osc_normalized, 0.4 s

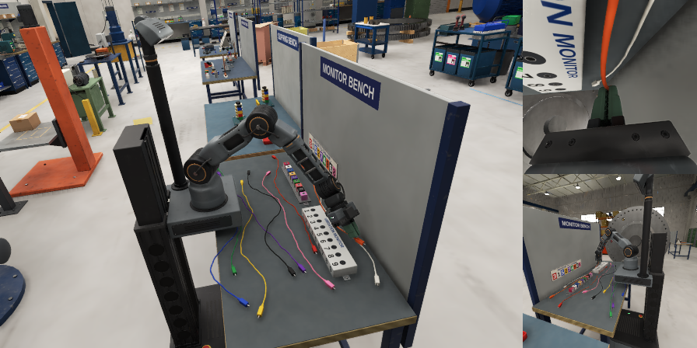R 559 -305 80, 31 -60 -74, 90 44 2, 2. Base. Camera 135 -1137 853, 12 86 -49, 98 -18 -8

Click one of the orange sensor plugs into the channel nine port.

[-0.250, -0.089, 0.007, 0.009, 0.015, -0.457, 1.00, 0.000, 0.000, 0.000]
